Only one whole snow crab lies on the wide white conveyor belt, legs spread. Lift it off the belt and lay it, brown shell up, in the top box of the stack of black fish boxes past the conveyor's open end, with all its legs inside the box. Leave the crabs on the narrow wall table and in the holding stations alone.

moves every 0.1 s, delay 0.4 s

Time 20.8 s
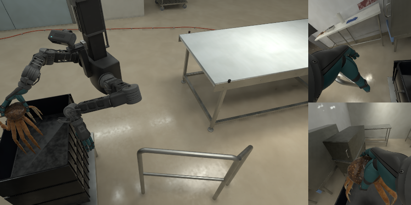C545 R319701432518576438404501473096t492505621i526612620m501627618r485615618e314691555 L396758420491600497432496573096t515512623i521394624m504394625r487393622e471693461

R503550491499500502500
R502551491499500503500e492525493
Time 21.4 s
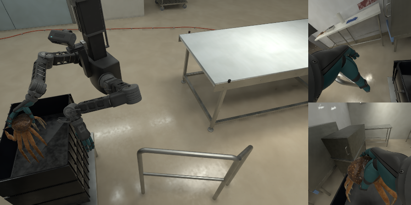C545 R320726428515576437404497473096t492505621i526612620m501627618r485615618e309701552 L396758420491600497432496573096t515512623i521394624m504394625r487393622e471693461

R500551500e495535495
R499548504
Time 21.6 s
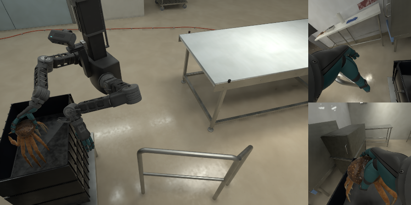C545 R321737426514576436404496473096t492505621i526612620m501627618r485615618e308709550 L396759420491600497432496573096t515512623i521394624m504394625r487393622e471693461

R496537516502500501500e484522509
R491525529503500501500e474517518 Le500500500
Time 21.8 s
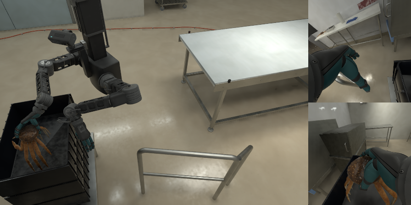C545 R321748426514575436404495473096t492505621i526612620m501627618r485615618e306716549 L396758420491600497432496573096t515512623i521394624m504394625r487393622e471693461

R488514541504501501500e468507525
R486508547505500500500e467491530
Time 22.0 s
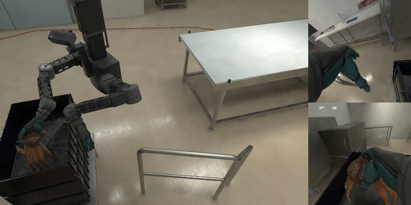C545 R321759426513576436404494473096t492505621i526612620m501627618r485615618e305723549 L396758420491600497432496573096t515512623i521394624m504394625r487393622e471693461

R486505550506500500500
R485504551507500502500
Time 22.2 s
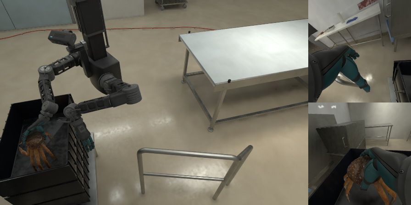C545 R319765432513577437404494473096t492505621i526612620m501627618r485615618e300727552 L396758420491600497432496573096t515512623i521394624m504394625r487393622e471693461

R486501551508500504500
R487499550509500505500
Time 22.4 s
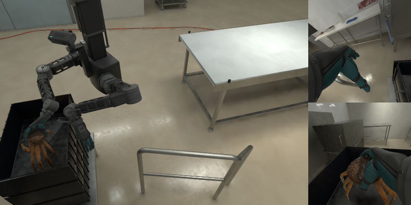C545 R317767441512578439404495474096t492505621i526612620m501627618r485615618e293726558 L396758420491600497432496573096t515512623i521394624m504394625r487393622e471693461

R487498551510501506500
R486498551510501506500
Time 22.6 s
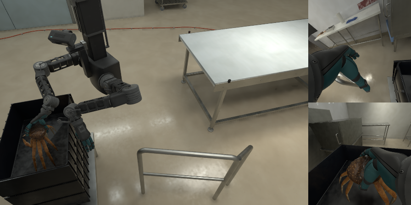C545 R314769452512581442404495474096t492505621i526612620m501627618r485615618e287724565 L396758420491600497432496573096t515512623i521394624m504394625r487393622e471693461

R486498551510501506500
R486499551510501506500
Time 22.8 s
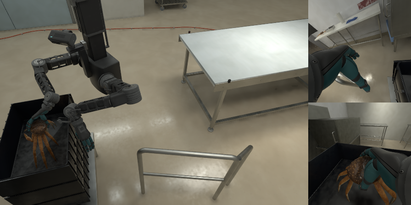C545 R311769462509584446404493473096t492505621i526612620m501627618r485615618e282722572 L396758420491600497432496573096t515512623i521394624m504394625r487393622e471693461

R487499549510501506500
R488500544508501505500
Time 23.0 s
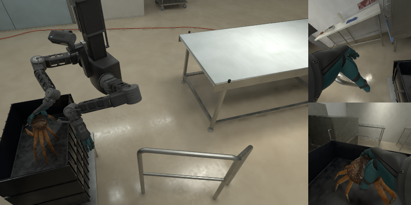C545 R308769473505587451404491474096t492505621i526612620m501627618r485615618e279719578 L396758420491600497432496573096t515512623i521394624m504394625r487393622e471693461

R494502526503500500500
R500506505498499494500
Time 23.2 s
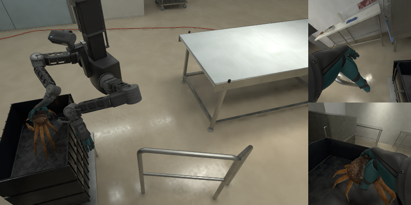C545 R305770484501590457404489474096t493505622i526612620m501627618r485615618e276717585 L396758420491600497432496573096t515512623i521394624m504394625r487393622e471693461

R506509488494499489500
R508510480492500487500
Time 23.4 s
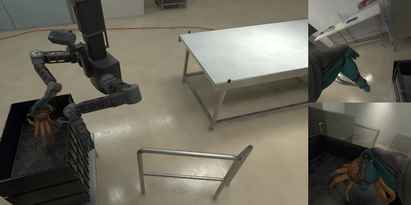C545 R302770493498592461404487474096t493505622i526612620m501627618r485615618e274716591 L396758420491600497432496573096t515512623i521394624m504394625r487393622e471693461

R509511477491500486500
R509512477491500486500
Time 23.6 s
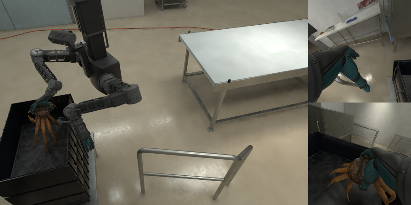C545 R302772495502592460404490474096t493505622i526612620m501627618r485615618e273717594 L396759420491600497432496573096t515512623i521394624m504394625r487393622e471693461

R509512478490501486500
R509511478490502486500
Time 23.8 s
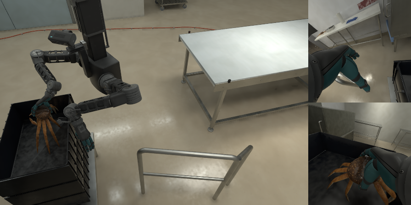C545 R304774491510588455403498474096t493506622i526612620m501627618r485615618e272721594 L396758420491600497432496573096t515512623i521394624m504394625r487393622e471693461

R508512478490502486500
R504514477491502487500
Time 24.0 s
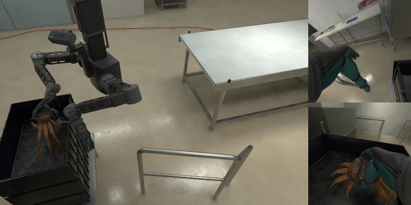C545 R307777486519584449404506474096t493506622i526612620m501627618r485615618e272725593 L396758420491600497432496573096t515512623i521394624m504394625r487393622e471693461

R493518477496501492500
R480522476502500497500
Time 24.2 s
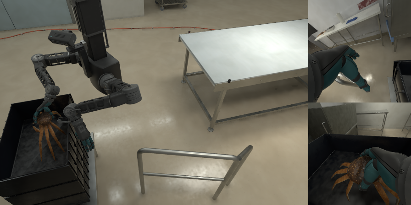C545 R309779481527578443404514474096t493506622i526612620m501627618r485615618e272730592 L396758420491600497432496573096t515512623i521394624m504394625r487393622e471693461

R469525475506499501500
R465526475508498503500
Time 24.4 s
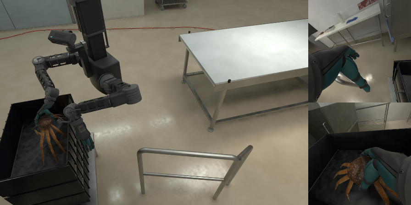C545 R310782476534571438406522474096t493506622i526612620m501627618r485615618e273735591 L396758420491600497432496573096t515512623i521394624m504394625r487393622e471693461

R466525478508498504500
R470522481507498504500
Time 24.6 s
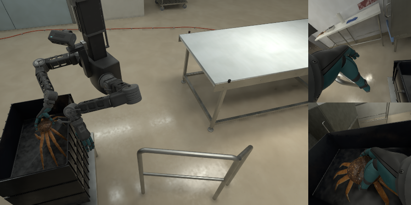C545 R307787471536570438407525475096t493506622i526612620m501627618r485615618e274737589 L396758420491600497432496573096t515512623i521394624m504394625r487393622e471693461

R480514488505499503500
R490505494
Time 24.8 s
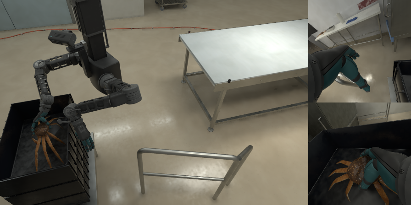C545 R300792466536574443407526475096t493506622i526612620m501627618r485615618e275738585 L396758420491600497432496573096t515512623i521394624m504394625r487393622e471693461

hold
hold
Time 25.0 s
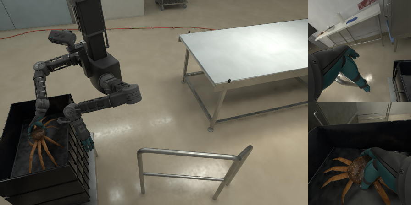C545 R294798462535577447407525474096t493506622i526612620m501627618r485615618e277739581 L396758420491600497432496573096t515512623i521394624m504394625r487393622e471693461

hold
R499498500500500501500
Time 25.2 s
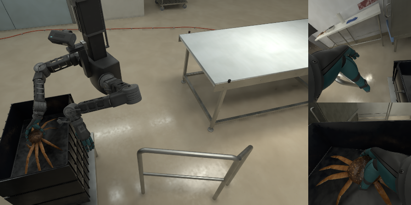C545 R292800461535578449407525475096t493506622i526612620m501627618r485615618e278740579 L396758420491600497432496573096t515512623i521394624m504394625r487393622e471693461

R499499500500500502500
R500506500497500504500
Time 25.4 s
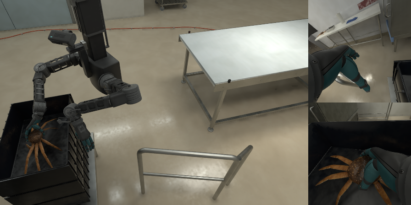C545 R292800460535578449406525475096t493506622i526612620m501627618r485615618e278740579 L396758420491600497432496573096t515512623i521394624m504394625r487393622e471693461

R502514500493500507500
R503519501490501509500
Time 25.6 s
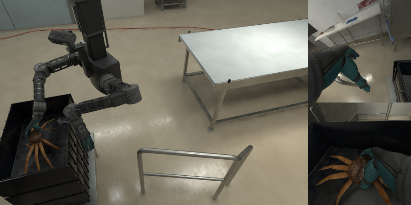C545 R292800460534578448406524475096t493506622i526612620m501627618r485615618e278740579 L396758420491600497432496573096t515512623i521394624m504394625r487393622e471693461

R504519501488501510500
R504519501488501510500e503517502
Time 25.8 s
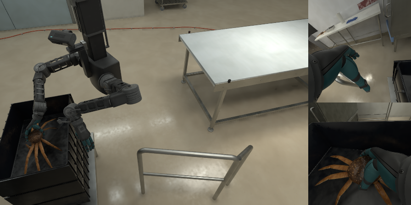C545 R292800460533578447406522474096t493506622i526612620m501627618r485615618e278740579 L396758420491600497432496573096t515512623i521394624m504394625r487393622e471693461

R505521500489500509500e504497491
R504523499493500506500e507473477
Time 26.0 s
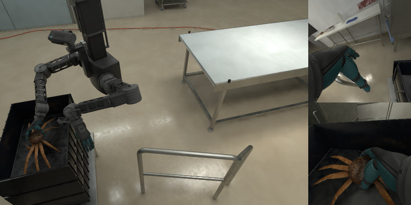C545 R292805460528576442405515473096t493506622i526612620m501627618r485615618e278744580 L396758420491600497432496573096t515512623i521394624m504394625r487393622e471693461

R502525498e514461464
R500523499e519462463
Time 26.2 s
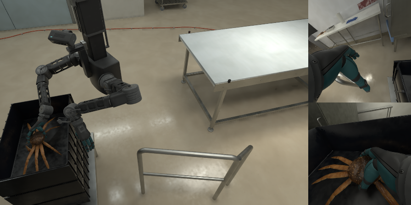C545 R293809460522573435404506473096t493506622i526612620m501627618r485615618e279748581 L396758420491600497432496573096t515512623i521394624m504394625r487393622e471693461

R500519500e522468466
R500514500e520478473
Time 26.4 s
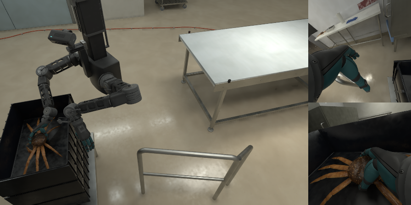C545 R294814460519570431404500473096t493506622i526612620m501627618r485615618e280744577 L396759420491600497432496573096t515512623i521394624m504394625r487393622e471693461

R500510500e517485480
R500505500e510491489
